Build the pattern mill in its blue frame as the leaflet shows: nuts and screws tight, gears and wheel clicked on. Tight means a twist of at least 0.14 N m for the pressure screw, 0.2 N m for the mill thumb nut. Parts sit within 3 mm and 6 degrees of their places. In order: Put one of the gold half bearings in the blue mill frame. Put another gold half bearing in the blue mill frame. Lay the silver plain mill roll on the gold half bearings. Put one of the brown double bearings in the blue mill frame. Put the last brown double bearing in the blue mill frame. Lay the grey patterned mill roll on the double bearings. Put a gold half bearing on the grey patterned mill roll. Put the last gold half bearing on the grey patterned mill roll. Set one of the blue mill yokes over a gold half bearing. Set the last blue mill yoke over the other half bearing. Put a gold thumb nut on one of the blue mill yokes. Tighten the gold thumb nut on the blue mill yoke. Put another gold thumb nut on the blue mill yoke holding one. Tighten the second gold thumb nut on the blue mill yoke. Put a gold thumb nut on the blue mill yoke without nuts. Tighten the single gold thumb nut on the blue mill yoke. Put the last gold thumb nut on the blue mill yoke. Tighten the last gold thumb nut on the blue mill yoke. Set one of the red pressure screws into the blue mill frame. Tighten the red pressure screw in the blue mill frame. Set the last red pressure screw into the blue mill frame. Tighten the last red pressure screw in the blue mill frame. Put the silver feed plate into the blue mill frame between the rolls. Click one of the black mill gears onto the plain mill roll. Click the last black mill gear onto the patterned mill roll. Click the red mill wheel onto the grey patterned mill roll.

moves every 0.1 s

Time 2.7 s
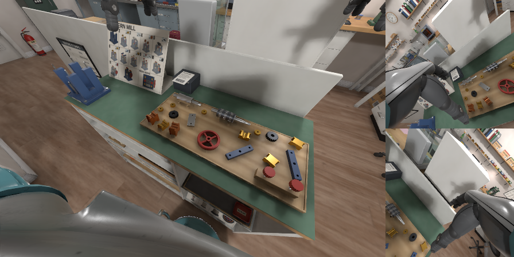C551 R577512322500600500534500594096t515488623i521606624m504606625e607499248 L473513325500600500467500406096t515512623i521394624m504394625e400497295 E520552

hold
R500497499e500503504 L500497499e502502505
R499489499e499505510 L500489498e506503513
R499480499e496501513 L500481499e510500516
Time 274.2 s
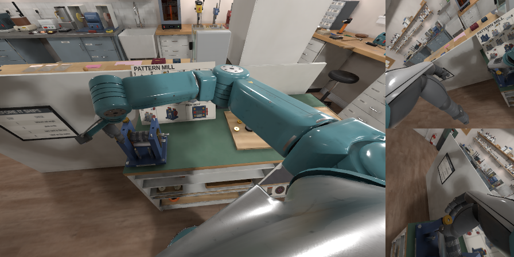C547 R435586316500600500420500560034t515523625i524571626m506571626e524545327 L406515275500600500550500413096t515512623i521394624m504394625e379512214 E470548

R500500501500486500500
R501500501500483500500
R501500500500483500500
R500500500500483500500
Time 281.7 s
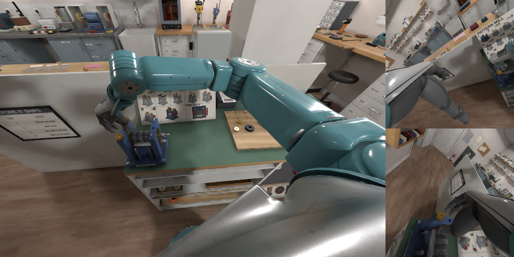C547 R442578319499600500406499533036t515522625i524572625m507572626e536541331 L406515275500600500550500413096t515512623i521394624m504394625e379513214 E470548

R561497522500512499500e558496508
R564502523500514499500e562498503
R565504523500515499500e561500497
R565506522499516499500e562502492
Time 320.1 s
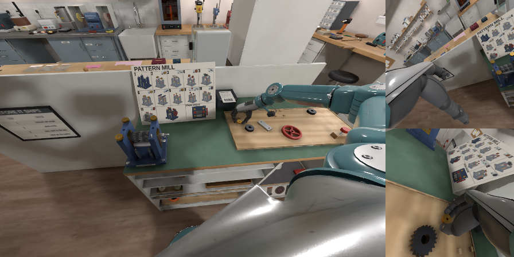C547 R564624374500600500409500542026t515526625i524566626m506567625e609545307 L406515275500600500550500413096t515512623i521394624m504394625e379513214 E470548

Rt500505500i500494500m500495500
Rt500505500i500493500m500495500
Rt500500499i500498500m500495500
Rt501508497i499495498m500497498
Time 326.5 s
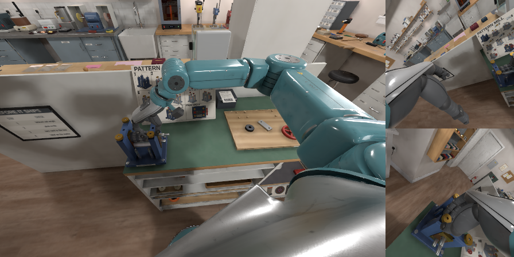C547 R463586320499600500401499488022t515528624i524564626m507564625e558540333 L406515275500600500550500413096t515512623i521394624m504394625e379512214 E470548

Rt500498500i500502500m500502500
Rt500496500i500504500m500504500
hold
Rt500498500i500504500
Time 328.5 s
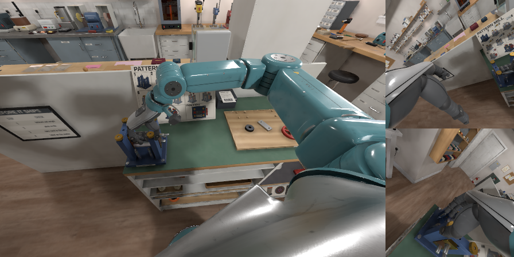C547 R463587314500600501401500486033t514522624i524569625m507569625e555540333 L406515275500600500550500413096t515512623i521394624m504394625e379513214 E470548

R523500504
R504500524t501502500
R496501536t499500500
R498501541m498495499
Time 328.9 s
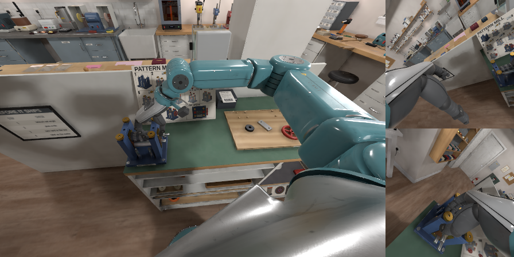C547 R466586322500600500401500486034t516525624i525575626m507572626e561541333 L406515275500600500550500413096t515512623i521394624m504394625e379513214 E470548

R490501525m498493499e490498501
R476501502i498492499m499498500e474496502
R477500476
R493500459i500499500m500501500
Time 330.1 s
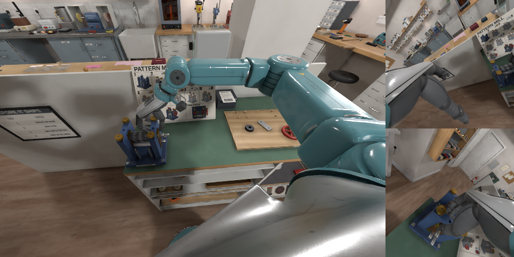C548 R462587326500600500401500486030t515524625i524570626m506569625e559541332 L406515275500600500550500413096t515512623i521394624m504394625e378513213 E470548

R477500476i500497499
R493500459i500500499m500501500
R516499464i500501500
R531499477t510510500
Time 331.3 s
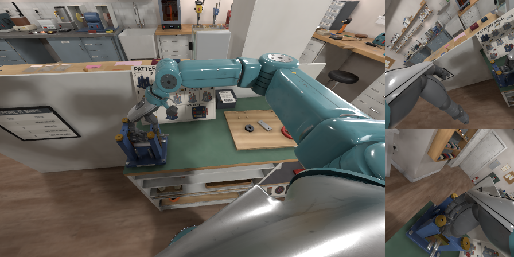C548 R459587321501600501401501487035t509519625i524569625m506569625e554540333 L406515275500600500550500413096t515512623i521394624m504394625e379513213 E470548

R516499464
R531499477t509510499i500501500
R523500504t503505499
R505501525
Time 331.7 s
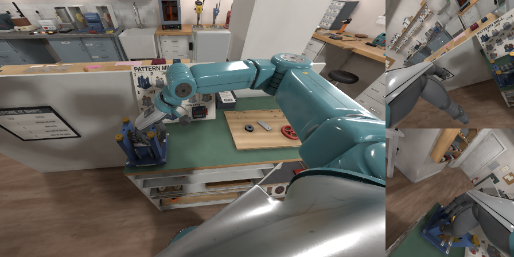C547 R467587315500600500401500486030t516525624i524569625m507571625e561540333 L406515275500600500550500413096t515512623i521394624m504394625e378513214 E470548

R496501536e499498500
R498501541
R490501525m499493499
R477501502t500499500i498492499
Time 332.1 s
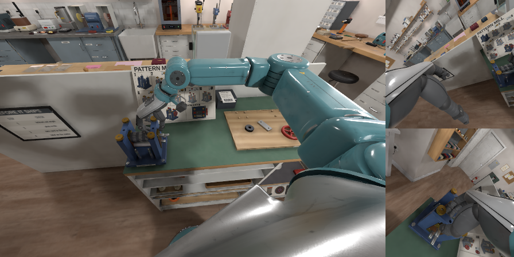C548 R462587326500600500401500486030t516525624i524571625m506569625e559540332 L406515275500600500550500413096t515512623i521394624m504394625e378513213 E470548

R477500476m500500501
R492500459i500499500m500501500
R516499463
R531499477t509510500e529496499
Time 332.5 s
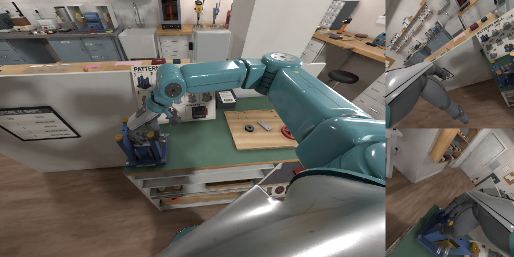C547 R463587313500600501401500486033t514522624i524569625m507569625e555540333 L406515275500600500550500413096t515512623i521394624m504394625e379513214 E470548

R523500505t503505500i500501500
R505501525t500502500
R496500536t499500500
R498501540m498495499
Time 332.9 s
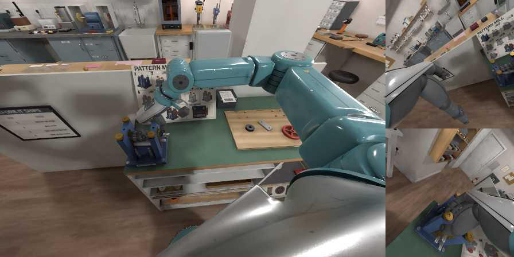C547 R466586322500600500401500486034t515525624i525575626m507573626e562539333 L406514275500600500550500413096t515512623i521394624m504394625e379512214 E470548

R490501525m499492498
R476501502i499492499m500498500
R477500475
R493500459i500499500e491493500
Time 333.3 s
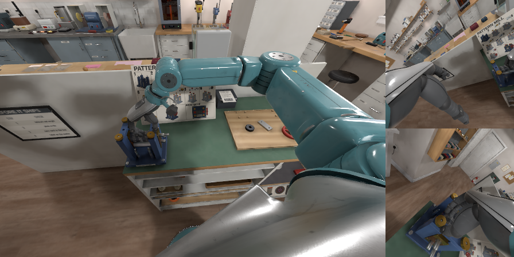C548 R459587321501600501401501487035t509519624i524569625m506569625e554539333 L406514275500600500550500413096t515512623i521394624m504394625e379512214 E470548

R517500464
R531499477t510510500
R523500504t504505500
R504501525t501501500
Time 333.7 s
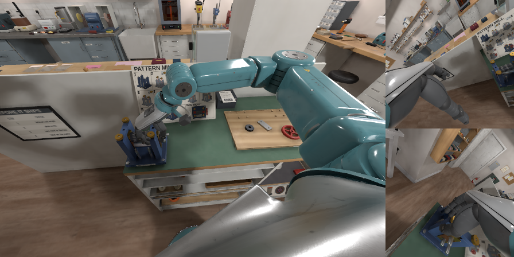C547 R467587315500600500401500486030t516525624i524569625m507571626e561538333 L406515275500600500550500413096t515512623i521394624m504394625e379512214 E470548

R496501536
R498501541
R490501525m498493498
R477501503i498492499m499498499
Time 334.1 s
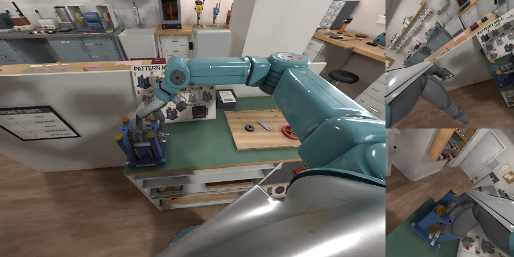C548 R463587326500600500401500486030t516524624i524570625m506569625e559539332 L406515275500600500550500413096t515512623i521394624m504394625e378512213 E470548

R483500485e482495501
R502500479i500499500m501501500
R512500484i500501500
Ri500501500
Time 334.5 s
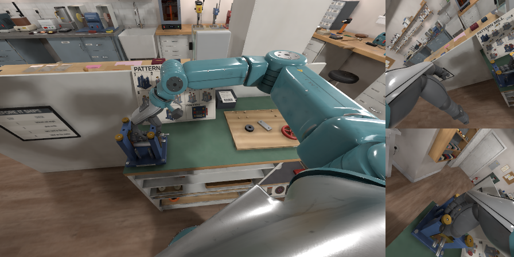C547 R462587320500600500401500487031t515524624i524569625m507569625e557538333 L406515275500600500550500413096t515512623i521394624m504394625e378513214 E470548

R501500499
hold
hold
hold
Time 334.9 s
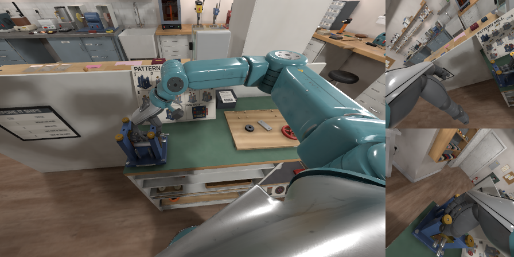C547 R462587320500600500401500487031t515524624i524569625m507569625e558538333 L406515275500600500550500413096t515512623i521394624m504394625e379513214 E470548

hold
Rt500502500i500498500m500499500
Rt500505500i500495500m500495500
Rt500505500
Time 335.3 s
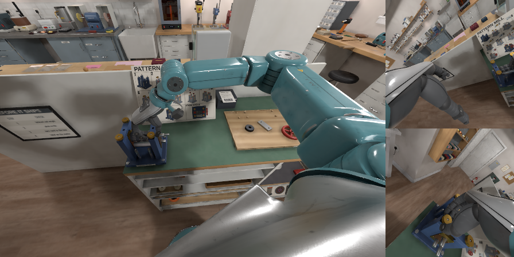C547 R462587320500600500401500487025t515527624i524566625m507567625e558538333 L406515275500600500550500413096t515512623i521394624m504394625e379513214 E470548

Rt500505500i500495500m500495500
Rt500499500i500495500m500495500
Ri500495500m499500500
Ri500494500
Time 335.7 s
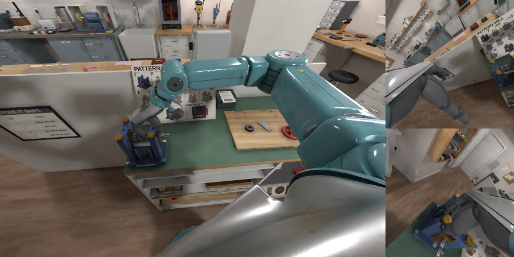C547 R462587320500600500401500487022t515526625i524561626m506564625e558538333 L406515275500600500550500413096t515512623i521394624m504394625e379513214 E470548

Rt501512497i499496498m500495498
Rt502522493i498492496m500490496
Rt502521494
Rt502523493i498489496m499490496
Rt502522493
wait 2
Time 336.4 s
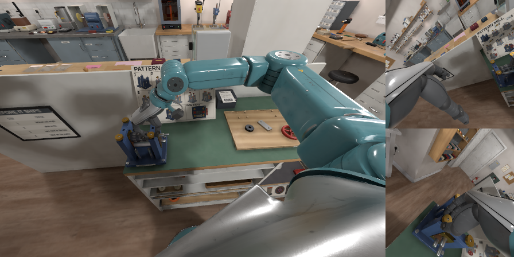C547 R463587319500600500401500486017t515529624i524561625m506562625e558538333 L406515275500600500550500413096t515512623i521394624m504394625e379513214 E470548

R500500500500506500500
R500500500500512500500
R500500500500515500500
R500500500500515500500
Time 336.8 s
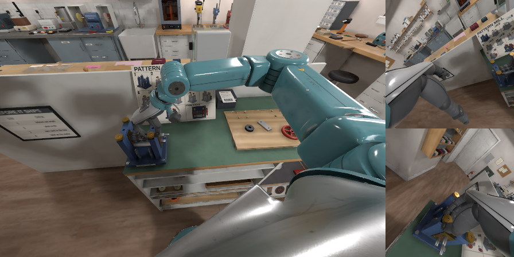C547 R463587319500600500400500500017t513529624i524560625m506563625e558538333 L406515275500600500550500413096t515512623i521394624m504394625e379513214 E470548

R500500500500515500500t504523492m500488495
R500500500500514500500t505526490i498488495m500487494
R500500500500514500500t506529488i498487495m499485493
R499500500500515500500t506531488i498487495m499483492
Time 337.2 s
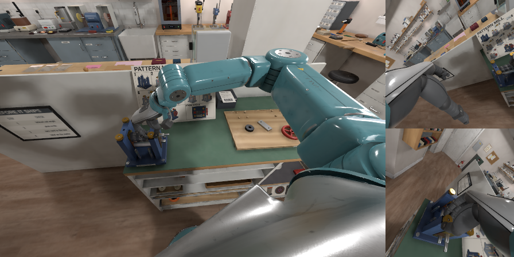C547 R462587319500600500402500520016t515531624i524559624m506564625e557537333 L406515275500600500550500413096t515512623i521394624m504394625e379513214 E470548

R500500501500515500500t504529488e493496500
R500500502500515500500
R500500502500515500500
R500500502500514500500t507530488i498491497m499482492
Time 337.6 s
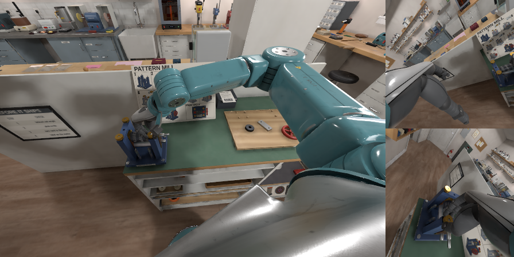C547 R462587319500600500409500540015t512531624i524557624m507564625e555536333 L406515275500600500550500413096t515512623i521394624m504394625e379513214 E470548

R500500502500511499500
R501500502500508499500
R501500502500506500500
R501500502500505500500t510530488m497481491
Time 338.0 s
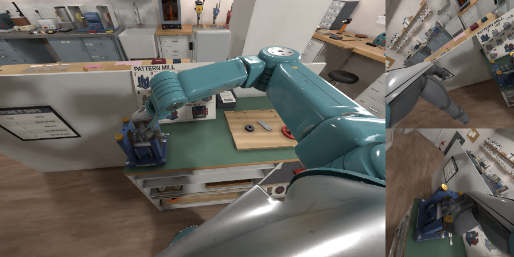C547 R462587319500600500414500551015t511531624i524556624m508565625e553536333 L406515275500600500550500413096t515512623i521394624m504394625e379512214 E470548

R501500502500505499500
R501500502500506499500
R501500502500506500500
R501500502500506500500
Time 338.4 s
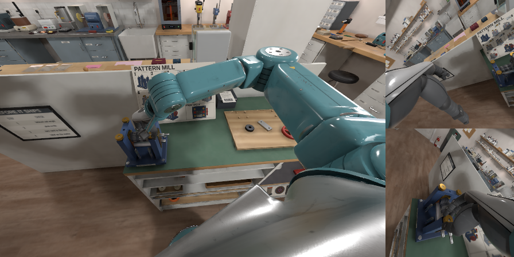C547 R462587319500600500418500557015t512531624i524556624m507565625e551536333 L406515275500600500550500413096t515512623i521394624m504394625e379512214 E470548

R501500502500506499500
R501500502500506499500t511530487m498480490
R502500503500505499500t507530487i497490496m498477489
R503501503500506499500t497520491m498477489
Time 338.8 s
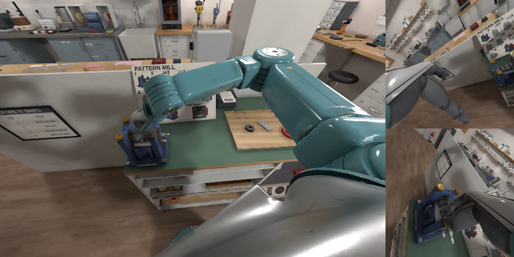C547 R462587319500600500422500562000t525549618i523554623m508561624e550536333 L406515275500600500550500413096t515512623i521394624m504394625e379512214 E470548

R505500501500509499500t494512495i498490496m498484494
R505500500500513499500t494513494i498489496
R505501501500515499500i498488495m495484493e489496499
R505501501500515499500t494514493i498486494m496482492
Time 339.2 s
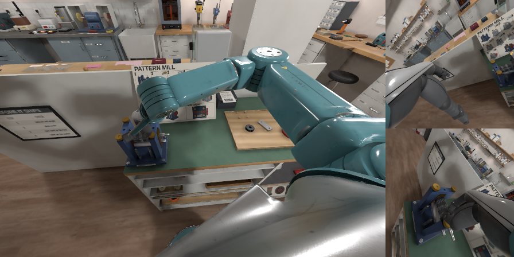C547 R461587319499600500433499574000t525549618i523556625m508561626e545536333 L406515275500600500550500413096t515512623i521394624m504394625e379512214 E470548

R506501501500515499500
R506502501500514499500
R506502500500509499500t495515493m499481491
hold
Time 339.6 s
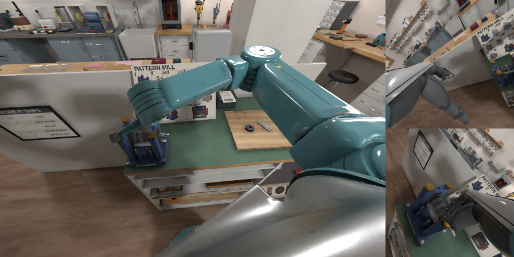C547 R461586319498600501447499585000t525549619i525556625m507561626e541536332 L406515275500600500550500413096t515512623i521394624m504394625e379512214 E470548

R506502499499501498500
R506502499
hold
R501500500500500500500i495485494m497481491
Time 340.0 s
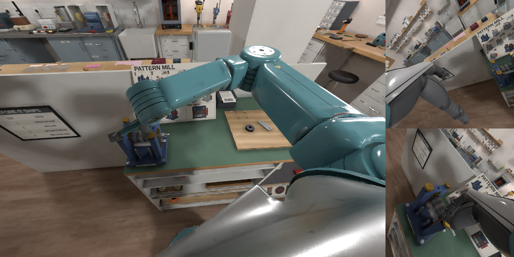C548 R461586319499600500448499585000t526549619i525556625m508561626e541535332 L406515275500600500550500413096t515512623i521394624m504394625e379512214 E470548

hold
R503500498t494514493
Ri498483493m498484492
Rt496514493i498483493
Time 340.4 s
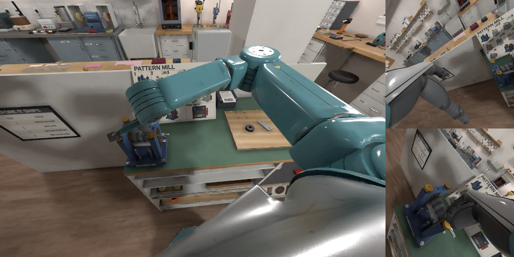C548 R460586320498600501448498585000t524550619i523557626m506558625e541536332 L406515275500600500550500413096t515512623i521394624m504394625e379512213 E470548

R505501497t495509496i498487495m499488494
R507502497499500498500t492492502i499500499m501499498
R508502497t491475505i501512500m501510500
Rt490470505i501514500m501512500
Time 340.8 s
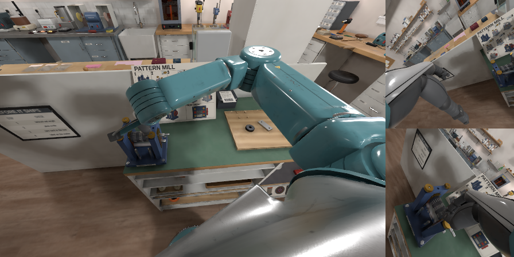C548 R461586320498600500448499585000t525550618i524561626m506561625e541536332 L406515275500600500550500413096t515512623i521394624m504394625e379512213 E470548

Rt488465506i500511500m501512500
Rt486467505i499505500m500505500
R503504500t490480501i499501500
R500501499500499499500t499500500m500499500
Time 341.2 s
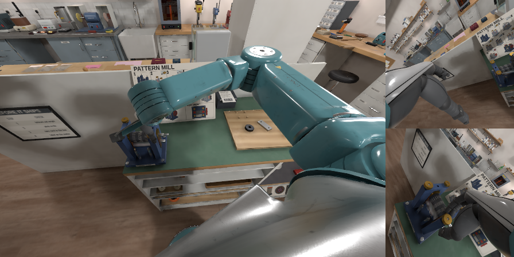C548 R462587319499600500448500585044t511513624i524572626m506572625e541536332 L406515275500600500550500413096t515512623i521394624m504394625e379512213 E470548

Rt503508501i500499500
R500500500t504509501
hold
Rt501503500
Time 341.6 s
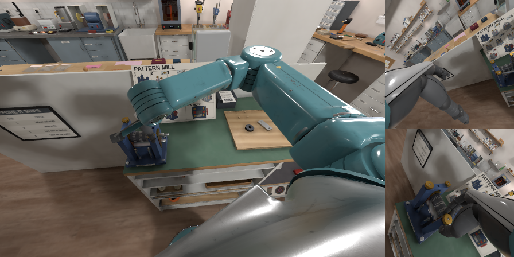C547 R462587319500600500448500585035t515521625i524571626m507571625e541536332 L406515275500600500550500413096t515512623i521394624m504394625e379512214 E470548

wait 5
R501500499
hold
hold
hold
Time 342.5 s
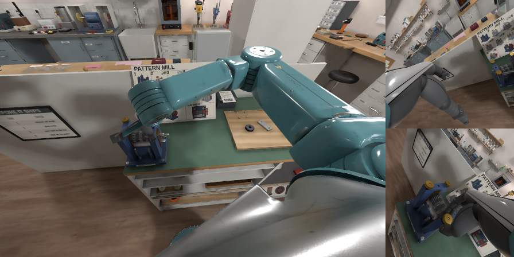C547 R462587319500600500448500585033t515523625i524571626m507571625e541536332 L406515275500600500550500413096t515512623i521394624m504394625e379512214 E470548

R500500501500493500500
R500500501500485500500
R500500501500481500500
R500500500500480500500
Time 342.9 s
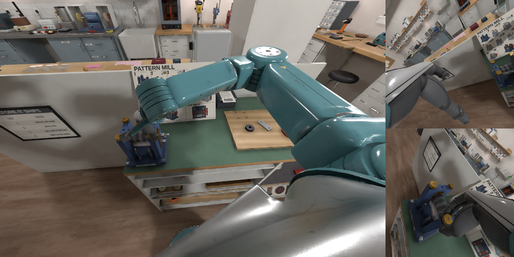C547 R462587319500600500434500575033t515523625i524571626m507571625e545536333 L406515275500600500550500413096t515512623i521394624m504394625e379512214 E470548

R500500500500481500500
R500500501500481500500e517498501
R500500501500481500500
R500500501500481500500
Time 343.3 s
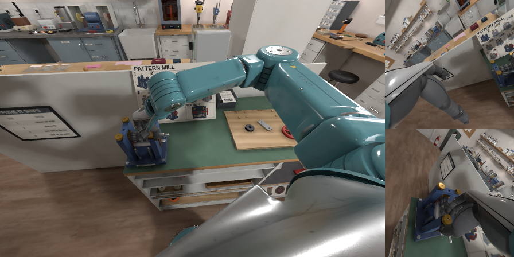C547 R462587320500600501415500553033t515523625i524571626m507571625e552536333 L406515275500600500550500413096t515512623i521394624m504394625e379512214 E470548

R500500501499481501500
R500500501499481500500
R501500500500481500500
R500500500500481500500
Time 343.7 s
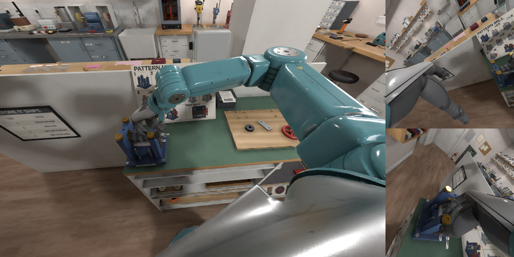C547 R462587320500600500404500528033t515523625i524571626m507571625e556536333 L406515275500600500550500413096t515512623i521394624m504394625e379512214 E470548

R500501501500481500500
R500500501500481500500
R500500501500482500500e502499500
R500500500500484500500
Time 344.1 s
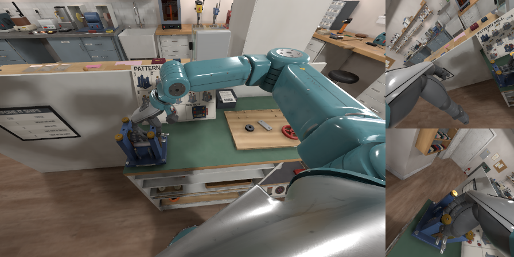C547 R462587320500600500400500501033t515523625i524571626m507571625e558537333 L406515275500600500550500413096t515512623i521394624m504394625e379512214 E470548

R500500500500487500500
R500500500500491500500
hold
hold
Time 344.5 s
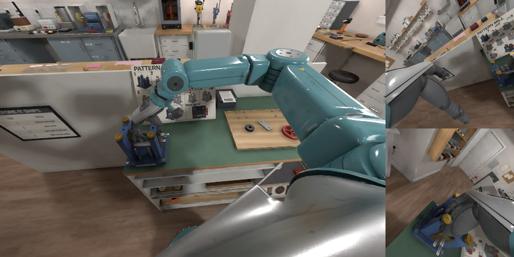C547 R463587320500600500401500488033t515523625i524571626m507571625e558537333 L406514275500600500550500413096t515512623i521394624m504394625e379512214 E470548

hold
Rt500506500i500494500m500495500
hold
Rt500506500i500494500m500495500
Rt500501500i500494500m500495500
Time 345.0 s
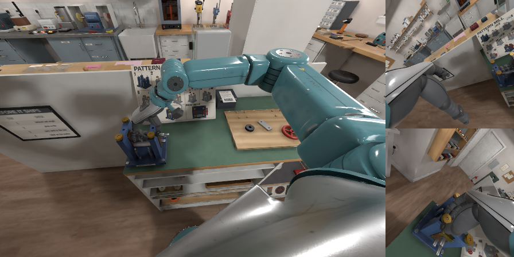C547 R463587320500600500401500488024t515527625i524565626m507566625e558537333 L406514275500600500550500413096t515512623i521394624m504394625e379512214 E470548

Ri500494500m500495500
Ri500499499m500495500
Rt501509498i499495498m500498499
Rt502522493i498490496m499493496
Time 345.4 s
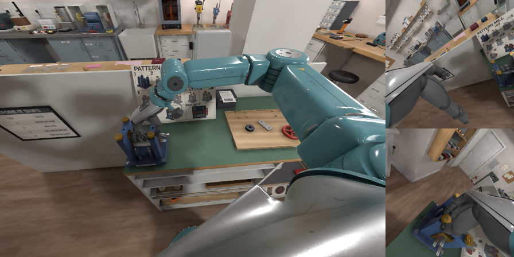C547 R462587320500600500401500488021t515527625i524563625m507562626e558537333 L406514275500600500550500413096t515512623i521394624m504394625e379512214 E470548

Rt503530489i498485495m499489494
hold
Rt503528489i497484495m500489495
Rt503531487i496483494m500488494
Rm499487494
hold
R500500500500499500500t503531487
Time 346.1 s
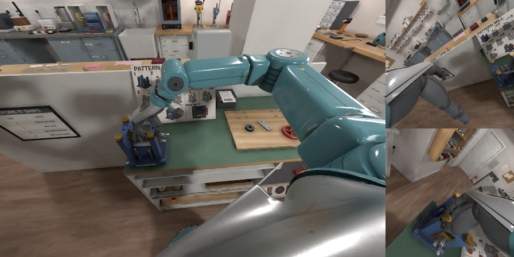C547 R463587320500600500401500488017t516530624i524562626m505561624e558537333 L406514275500600500550500413096t515512623i521394624m504394625e379512214 E470548

hold
hold
R499500500500504500500
R499500500500509500500
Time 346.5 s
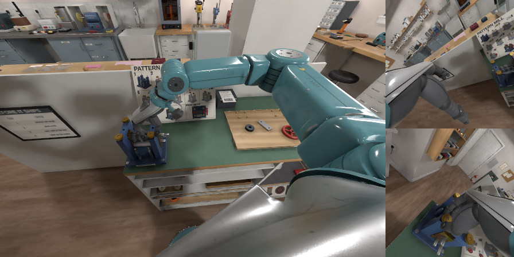C547 R463587320500600500400500491017t515530624i524562626m505561624e558537333 L406514275500600500550500413096t515512623i521394624m504394625e379512214 E470548

R500500500500511500500
R500500500500511500500
R499500500500511500500
R499500500500511500500
